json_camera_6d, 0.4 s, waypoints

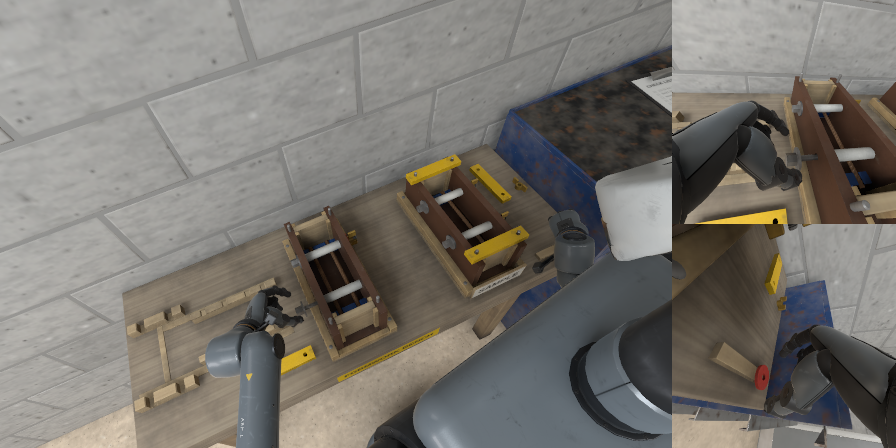R 622 29 989, 69 27 67, -12 -87 48, 45, tips 17 4 124, 27 87 125, 6 44 75, -13 40 67. L -106 196 866, 66 18 73, 53 58 -62, 36, tips 17 -10 123, 27 -82 125, 6 -44 75, -13 -40 67. Base. Camera 931, -10 -57 -82
{"right": {"position": [0.622, 0.029, 0.989], "rotation": [-0.710, 0.414, 0.569, -0.119, -0.868, 0.482], "gripper": 0.045, "thumb": [0.017, 0.004, 0.124], "index": [0.027, 0.087, 0.125], "middle": [0.006, 0.044, 0.075], "ring": [-0.013, 0.040, 0.067]}, "left": {"position": [-0.106, 0.196, 0.866], "rotation": [0.533, -0.796, -0.286, 0.528, 0.577, -0.623], "gripper": 0.036, "thumb": [0.017, -0.010, 0.123], "index": [0.027, -0.082, 0.125], "middle": [0.006, -0.044, 0.075], "ring": [-0.013, -0.040, 0.067]}, "base": [0.000, 0.000, 0.000]}

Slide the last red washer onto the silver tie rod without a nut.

{"right": {"position": [0.626, 0.032, 0.996], "rotation": [-0.710, 0.414, 0.569, -0.119, -0.868, 0.482], "gripper": 0.038, "thumb": [0.017, 0.008, 0.124], "index": [0.026, 0.082, 0.125], "middle": [0.006, 0.044, 0.075], "ring": [-0.013, 0.040, 0.067]}, "left": {"position": [-0.105, 0.199, 0.875], "rotation": [0.535, -0.794, -0.287, 0.524, 0.579, -0.625], "gripper": 0.029, "thumb": [0.017, -0.015, 0.123], "index": [0.027, -0.076, 0.125], "middle": [0.006, -0.044, 0.075], "ring": [-0.013, -0.040, 0.066]}, "base": [0.000, 0.000, 0.000]}
